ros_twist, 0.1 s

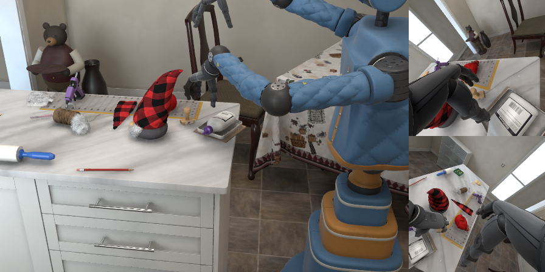R 591 -91 1271, 0 0 -100, 100 0 0, 96, tips 17 -13 122, 29 106 124, 6 107 125, -18 107 121. L 606 8 1030, -3 -6 -100, -74 68 -2, 75, tips 17 0 124, 28 -92 125, 6 -92 125, -17 -93 121. Camera 414 1531 1715, 11 -87 -48, -99 -13 1

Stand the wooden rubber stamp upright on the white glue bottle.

right_twist: {linear: {x: 0.000, y: 0.000, z: 0.000}, angular: {x: 0.00, y: 0.00, z: 0.00}}
right_gripper: {position: 0.096}
right_thumb: {thumb_x: 0.000, thumb_y: 0.000, thumb_z: 0.000}
right_index: {index_x: 0.000, index_y: 0.000, index_z: 0.000}
right_middle: {middle_x: 0.000, middle_y: 0.000, middle_z: 0.000}
right_ring: {ring_x: 0.000, ring_y: 0.000, ring_z: 0.000}
left_twist: {linear: {x: 0.096, y: -0.031, z: 0.006}, angular: {x: 0.35, y: -0.33, z: -0.53}}
left_gripper: {position: 0.075}
left_thumb: {thumb_x: 0.000, thumb_y: 0.000, thumb_z: 0.000}
left_index: {index_x: 0.000, index_y: 0.000, index_z: 0.000}
left_middle: {middle_x: 0.000, middle_y: 0.000, middle_z: 0.000}
left_ring: {ring_x: 0.000, ring_y: 0.000, ring_z: 0.000}
